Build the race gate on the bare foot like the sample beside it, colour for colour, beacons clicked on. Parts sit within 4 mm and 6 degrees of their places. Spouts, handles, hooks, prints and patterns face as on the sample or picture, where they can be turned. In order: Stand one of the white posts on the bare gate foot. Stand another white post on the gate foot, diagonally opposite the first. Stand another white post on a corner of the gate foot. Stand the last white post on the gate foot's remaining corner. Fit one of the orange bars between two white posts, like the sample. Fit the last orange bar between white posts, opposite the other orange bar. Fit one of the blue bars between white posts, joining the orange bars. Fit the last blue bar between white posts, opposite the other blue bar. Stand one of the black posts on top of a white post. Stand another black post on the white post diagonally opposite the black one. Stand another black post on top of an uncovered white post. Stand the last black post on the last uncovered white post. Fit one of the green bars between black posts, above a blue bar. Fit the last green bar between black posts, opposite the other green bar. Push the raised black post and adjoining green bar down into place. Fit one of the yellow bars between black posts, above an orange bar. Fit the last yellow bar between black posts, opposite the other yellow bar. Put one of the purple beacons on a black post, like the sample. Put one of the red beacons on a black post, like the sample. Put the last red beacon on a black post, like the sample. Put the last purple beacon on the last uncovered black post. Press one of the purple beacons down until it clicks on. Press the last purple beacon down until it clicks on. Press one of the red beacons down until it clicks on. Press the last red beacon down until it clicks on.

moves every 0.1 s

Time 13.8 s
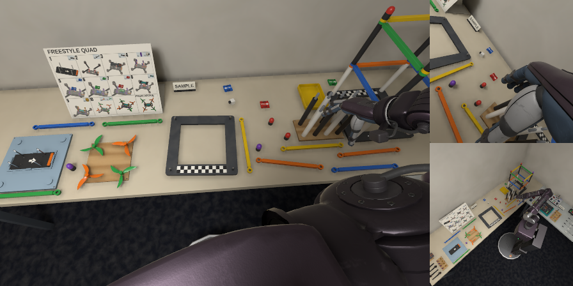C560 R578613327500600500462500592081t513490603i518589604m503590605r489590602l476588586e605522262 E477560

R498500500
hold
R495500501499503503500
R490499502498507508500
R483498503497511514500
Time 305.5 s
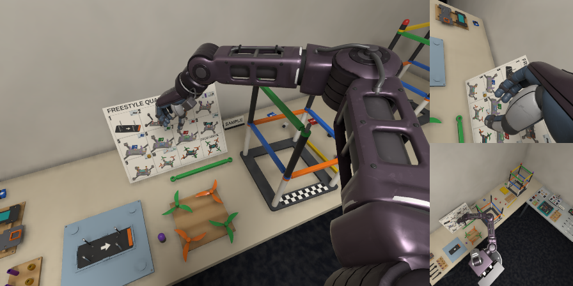C547 R471596357500600499407500538028t513519605i518559605m503560605r490560602l477561591e554544324 E477547

R502555522501518500500
R502555523501517499500
R504555522501517499500
R506555521501518500500e486528502
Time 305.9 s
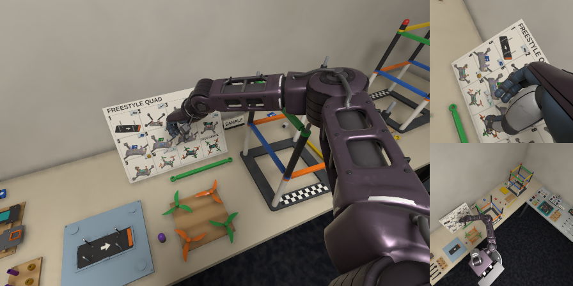C547 R472615365500600499417500556028t513519605i518559605m503560605r490560602l477561591e549554326 E477547

R508555519501519500500e486529500
R511555518501519500500e487531498
R513556516501520500500e487535496
R516556514501521500500e488537494
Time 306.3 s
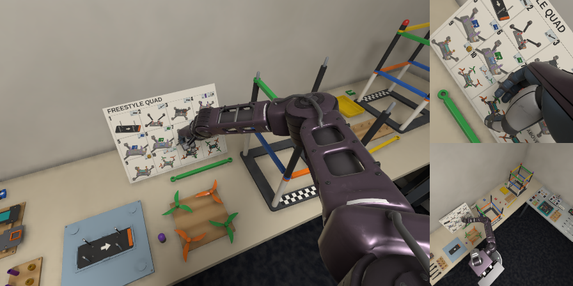C547 R477640374500600499436500577028t513519605i518559605m503560605r490560602l477561591e544566325 E477547

R516552512501520500500
R516548511501519500500
R514539508501515499500
R510527506501511499500
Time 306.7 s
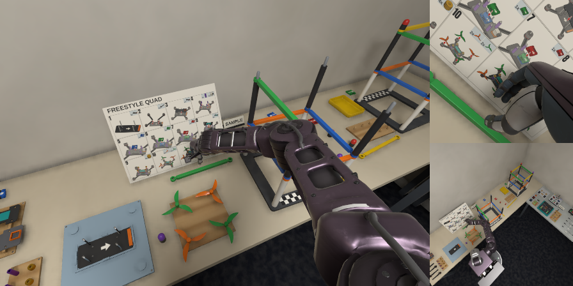C547 R483659378500600500457500590028t513519605i518559605m503560605r490560602l477561591e539579322 E477547

R504514502500506500500
hold
hold
R500499499
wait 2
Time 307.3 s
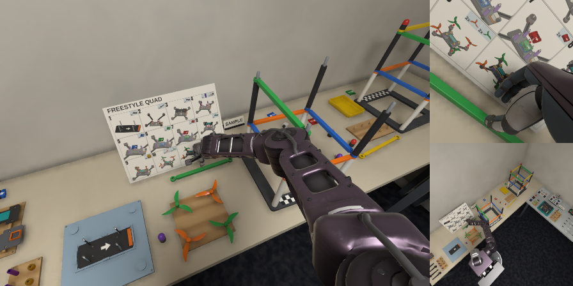C547 R484663379500600500462500592028t513519605i518559605m503560605r490560602l477561591e537582321 E477547

hold
R500498500
hold
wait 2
R500506498501500500500
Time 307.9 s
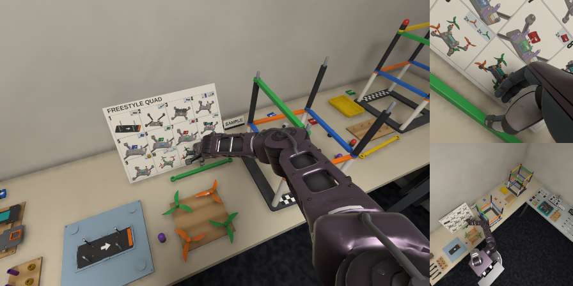C547 R484663379500600500462500592028t513519605i518559605m503560605r490560602l477561591e537582321 E477547

R501513498
R501519497
R501518498
R499517499
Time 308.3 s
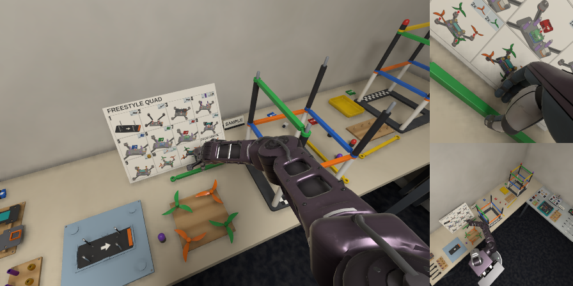C547 R485670379500600500462500592028t513519605i518559605m503560605r490560602l477561591e534586319 E477547

R500514499
R499513499
R500511499
R499506499
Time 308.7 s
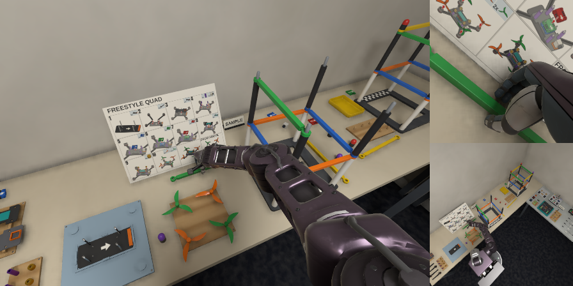C547 R485675379500600500462500592028t513519605i518559605m503560605r490560602l477561591e530590317 E477547

hold
hold
Rt500507500i500496500m500495500r500495500l500495500
hold
R499500498i500496500m500495500r500495500l500495500
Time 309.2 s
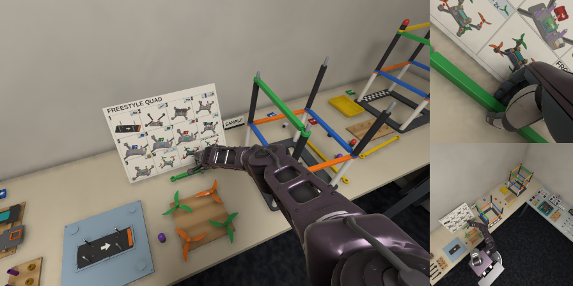C547 R485675379500600500462500592019t513524605i518556605m503556605r490556602l477557591e529591317 E477547

Rt500505500i500496500m500495500r500495500l500495500
Rt500505500i500496500m500495500r500495500l500496500
R500499499t499505500i500496500m500495500r500495500l500496500
Ri500495500r500495500l500496500
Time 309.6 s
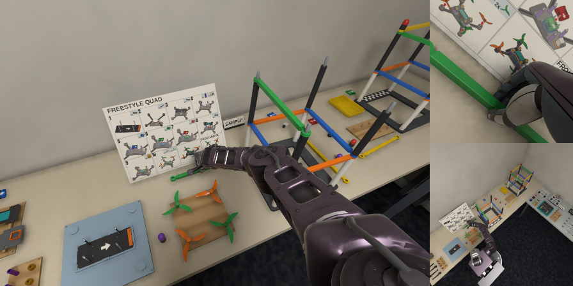C547 R485675379500600500462500592012t513527605i518552605m503551606r490551602l477552591e529591317 E477547

Rt500500499i500495500m500500499r500499500l500496500
Rt500506498i500499499m500498499r500499500l500495500
Rt501512497i500498499m500497499r500498499
Rt501518495i499496498m500496499
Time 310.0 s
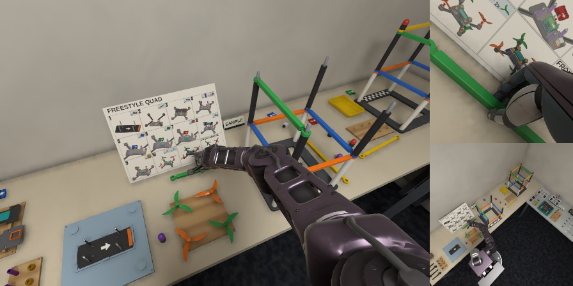C547 R485675379500600500462500592011t513528605i518551605m503551605r490550603l477548591e529591317 E477547

Rt501517494i499493498m500495498r500497499
R499498499i499492497
R499491499m501494497
R499483499t500514495i500491497
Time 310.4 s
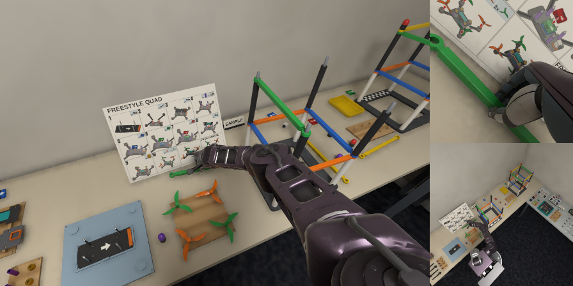C547 R485673379500600500462500592009t514530605i517552605m503550605r489549602l477547591e530590317 E477547

R498474498500497500500m501494498e518479511
R496467496500493500500
R494458494500488500500
R492450493500485500500
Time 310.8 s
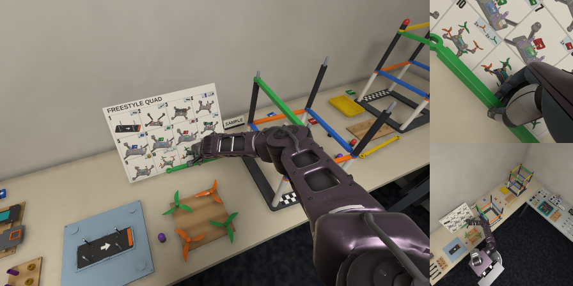C547 R483659378500600501452499588009t514530605i517552605m504550605r489549602l477547591e538581321 E477547

R490445493500483500500
R489442492500482500500e516457510
R488441491500480500500
R488441490499480500500t498515495
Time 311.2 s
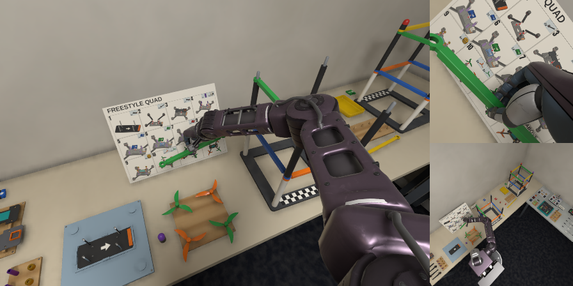C547 R479638375500600501432499573009t514530605i517552605m504550605r489549602l477547591e545565325 E477547

R489440489499480500500
R490440487500480500500
R492442483500480500500
R494443479500481500500
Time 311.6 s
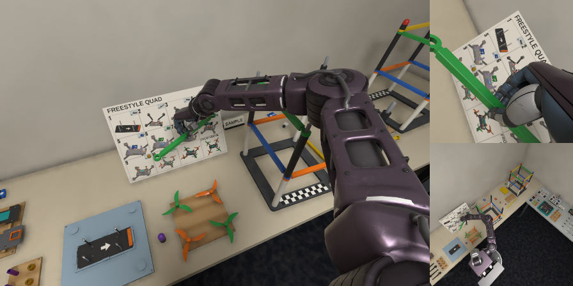C547 R476615370500600501415499553009t513529605i517551605m504550605r489549602l477547591e550553325 E477547

R496444475499481499500e514476496
R498444473499480499500e513474495
R499444473499480500500
R500445473500480500500
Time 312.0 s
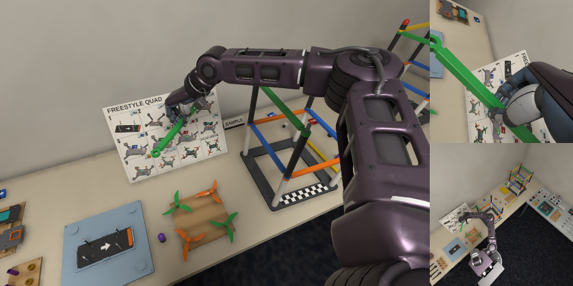C547 R475594360500600500404500529009t513529605i517551605m504550605r489549602l477547591e555544324 E477547

R501445473500480500500
R501446472499480500500
R500447472499481500500e502481496
R500451475499482500500e500481496
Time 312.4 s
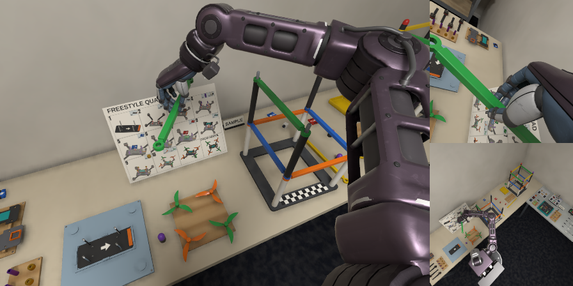C547 R476576351500600500400500506009t513529605i517551605m504550605r489549602l477547591e558537322 E477547

R500459479500485500500
R500471485500489500500
R500483491
R499494496499498500500
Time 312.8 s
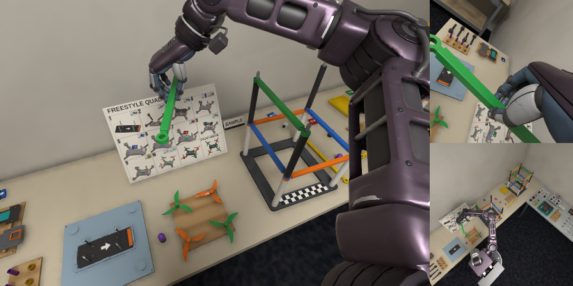C547 R476563345500600501400500490009t513529605i517551605m504550605r489549602l477547591e557532321 E477547

hold
hold
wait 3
Rt498515495m500494497
R499500498
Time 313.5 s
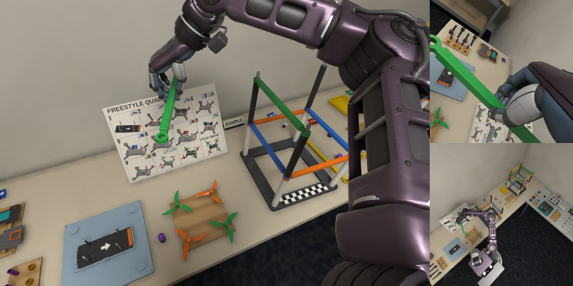C547 R476563345500600500401500490009t513529605i517551605m504550605r489549602l477547591e557533321 E477547

hold
hold
hold
B500499500
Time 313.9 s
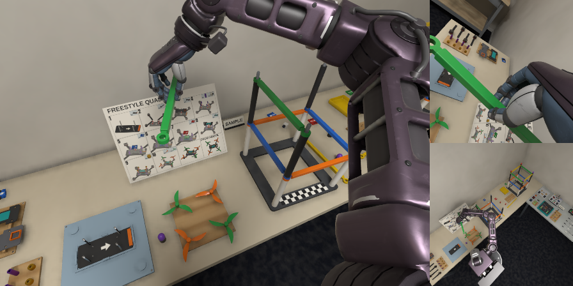C547 R476563345500600500401500490009t513529605i517551605m503550605r489549602l477547591e557533321 E477547

B499495501
B498489503
B496483504
B495478505
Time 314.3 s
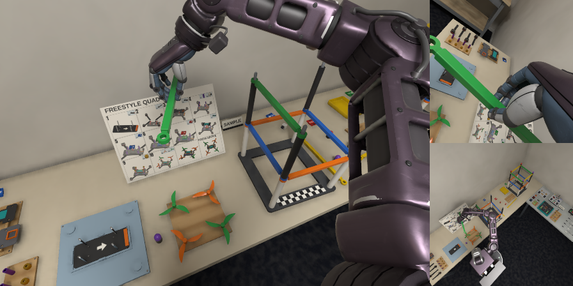C547 R476564345500600500400500490009t513529605i517551605m503550605r489549602l477547591e557533321 E477547

B495473506
B494468508
B493463509
B492458510
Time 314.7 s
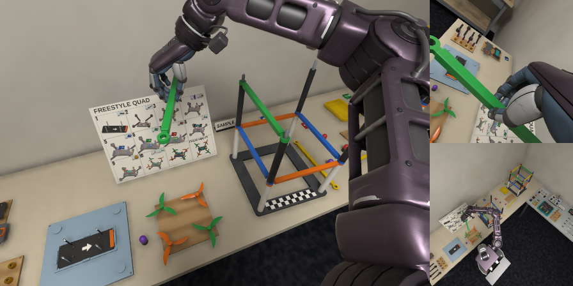C547 R476563345500600500400500490009t513529605i517551605m503550605r489549602l477547591e556533321 E477547

B491454510
B490450511
B489447513
B489444514
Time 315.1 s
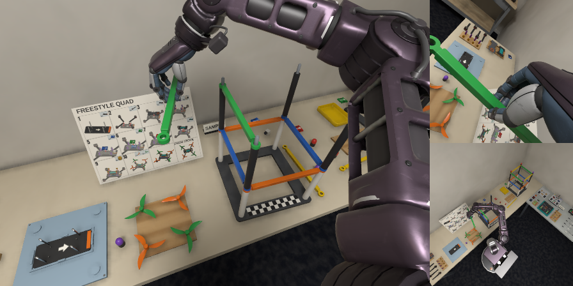C547 R476563345500600500401500490009t513529605i517551605m503550605r489549602l477547591e555533320 E477547

B489441514
B488439514
B488437514
B487435515
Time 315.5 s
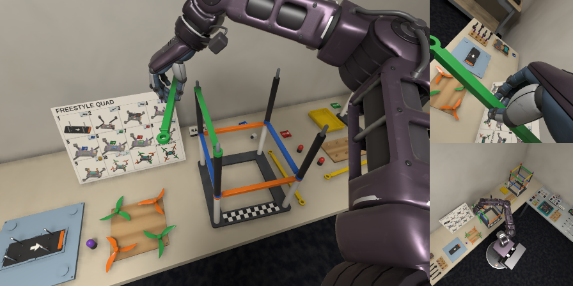C547 R476563345500600500401500490009t513529605i517551605m503550605r489549602l477547591e554533320 E477547

B488435515
B487434516
B487433516
B487435515
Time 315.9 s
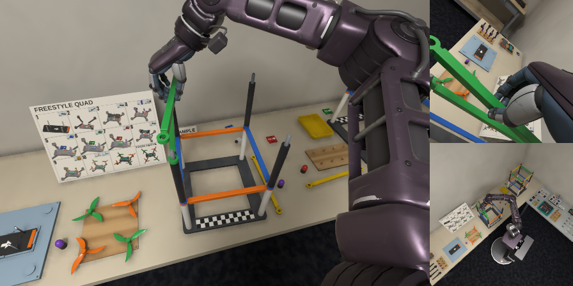C547 R476563345500600500401500490009t513529605i517551605m503550605r489549602l477547591e554533320 E477547

B488437514
B488438515
B489440515
B489442514
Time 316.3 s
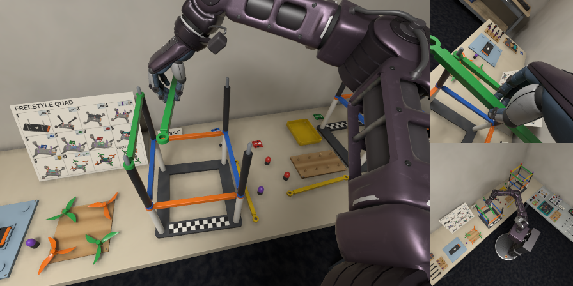C547 R476563345500600500401500490009t513529605i517551605m503550605r489549602l477547591e554533320 E477547

B490446512
B490449512
B491452511
B491456510
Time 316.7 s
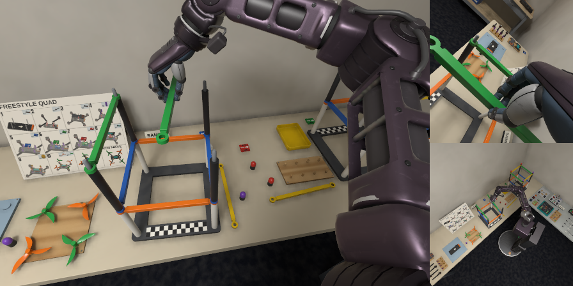C547 R476563345500600500401500490009t513529605i517551605m503550605r489549602l477547591e556532321 E477547

B492461509
B493466508
B494472507
Rt497515495i500493498 B495477506
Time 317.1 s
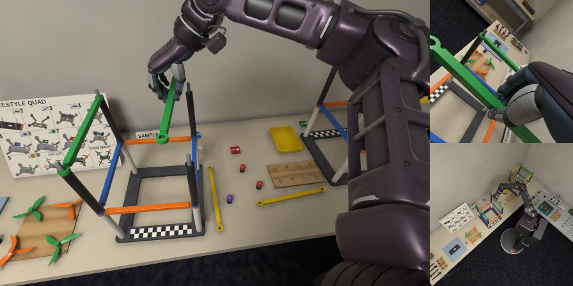C547 R475563345500600500401500490009t513529605i517551605m503550605r489549602l477547591e555532321 E477547

B497481504
B498487503
B499493502
hold
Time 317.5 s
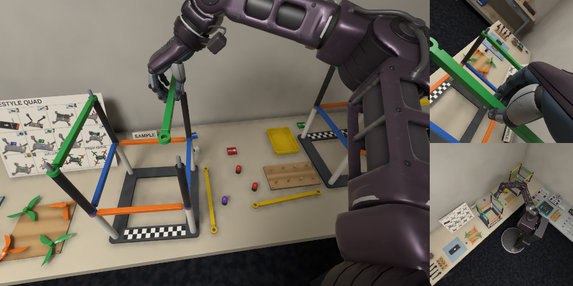C547 R475563345500600500401500490009t512528605i518551605m503550605r489549602l477547591e556532321 E477547

hold
hold
hold
hold
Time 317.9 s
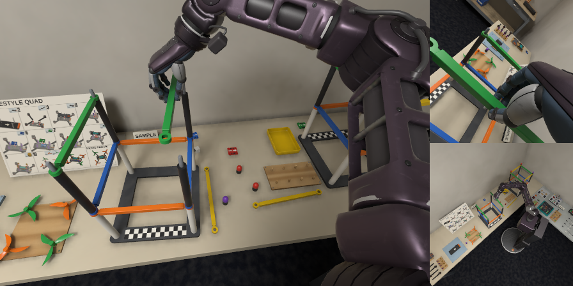C547 R476563345500600500400500490009t512528605i518551605m503550605r489549602l477547591e557533321 E477547

R505505500
R508510501
R511513502
R510511502t499515495m500494497
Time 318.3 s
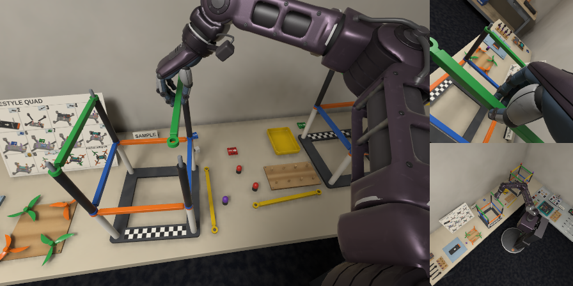C547 R479567346500600500401500490009t512528605i518551605m503550605r489549602l477547591e559535321 E477547

R506507501
hold
hold
hold
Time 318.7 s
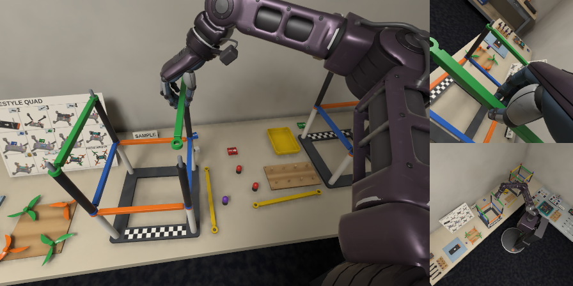C547 R480569346500600500400500490009t512528605i518551605m503550605r489549602l477547591e561536321 E477547

R500499498l500501500
hold
hold
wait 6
R497506498500499500500
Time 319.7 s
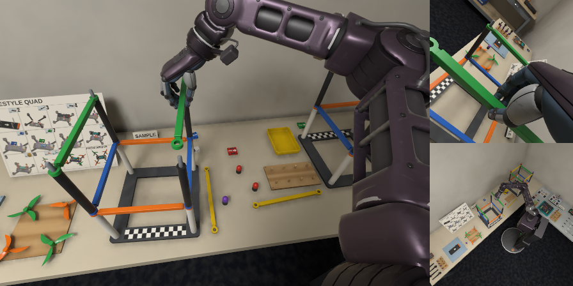C547 R480569346500600500401500490009t512528605i518551605m503550605r489549602l477548591e561536320 E477547

R495513498501497500500
R495517498
R497514498500498500500
R498509498
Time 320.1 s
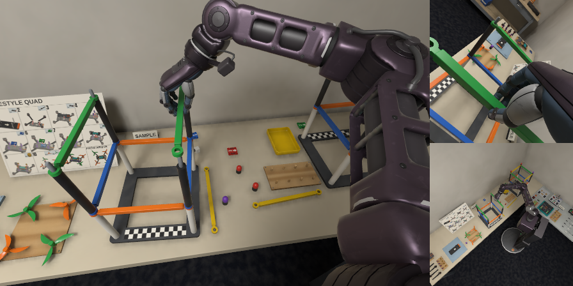C547 R479574346500600500401500487009t512528605i518551605m503550605r489549602l477548591e560539321 E477547

hold
hold
hold
R500498499
R500497500498499500500
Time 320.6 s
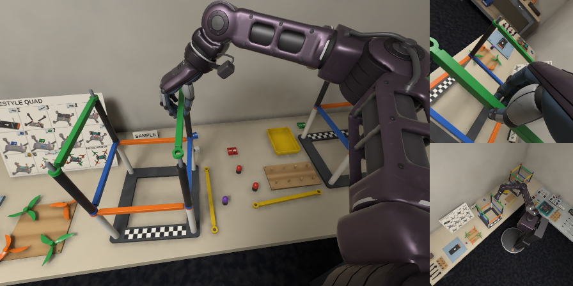C547 R479575346500600500401500486009t512528605i518551605m503550605r489549602l477548591e560539321 E477547

R500496501497499500500
R499495500497499500500
R499497499498500499500
R499499499
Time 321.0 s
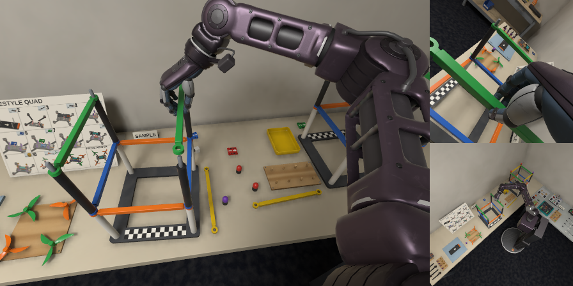C547 R479574346500600496401500486009t512528605i518551605m503550605r489549602l477548591e559539322 E477547

R499501499
R499502498
R499503498
R499503498
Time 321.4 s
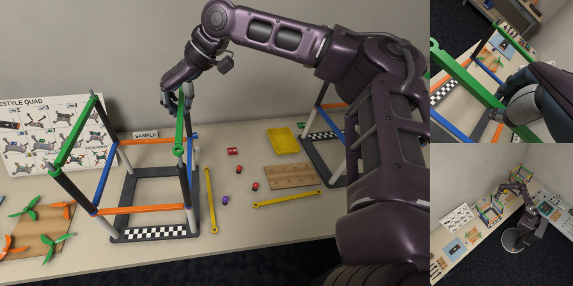C547 R479575346501600496401500486009t512528605i518551605m503550605r489549602l477548591e558539322 E477547

R499503499
R500503499
R500502498
hold
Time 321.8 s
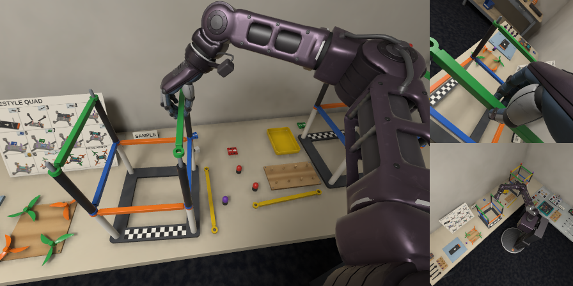C547 R479576346501600496401500486009t512528605i518551605m503550605r489549602l477548591e559540322 E477547

R499500497
R499500497
hold
R500500498
R500501498501500500500
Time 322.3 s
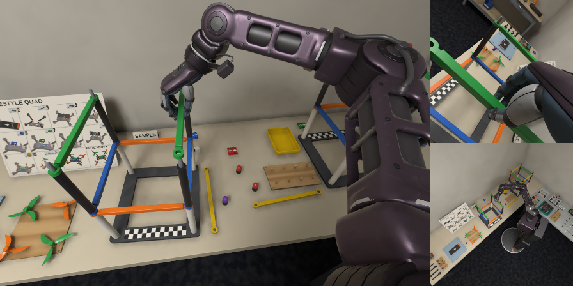C547 R479576346501600496401500486009t512528605i518551605m503550605r489549602l477548591e559540322 E477547

R499501498502500501500
R499501498
R499500498502500500500
R500501498e502498499
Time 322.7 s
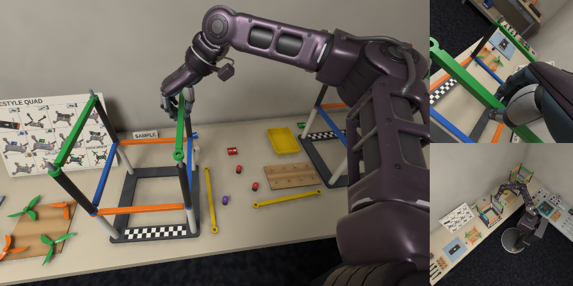C547 R479577346500600498401500486009t512528605i518551605m503550605r489549602l477548591e560540322 E477547

R500502498502500500500e502497499
R500503498
R499504498
R499505499501500500500
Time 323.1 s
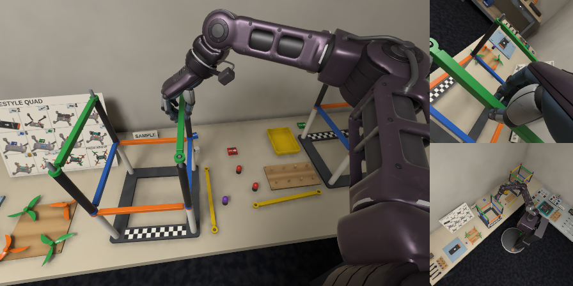C547 R479578346500600500401500486009t512528605i518551605m503550605r489549602l477548591e560540322 E477547

R499505499
R499505499
R499505498
R499505498
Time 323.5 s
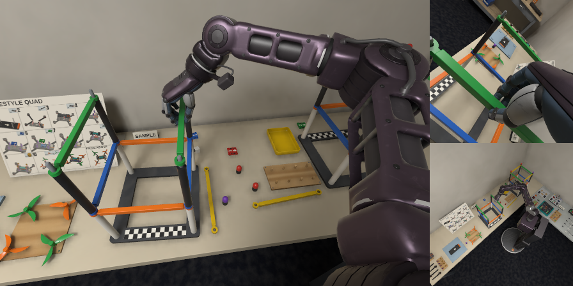C547 R479580346500600500401500486009t512528605i518551605m503550605r489549602l477548591e560541322 E477547

R500505498
R500505499
R499504499
R499504499
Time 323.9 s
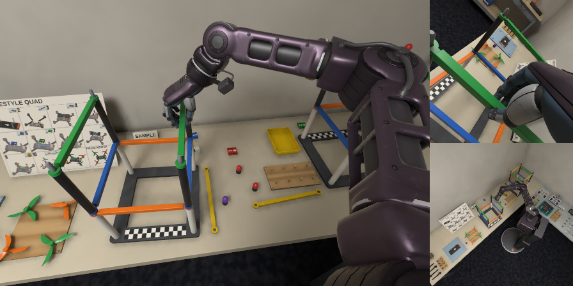C547 R479583346500600500401500486009t512528605i518551605m503550605r489549602l477548591e561542322 E477547

R499504498
R500504498
R499499499
hold
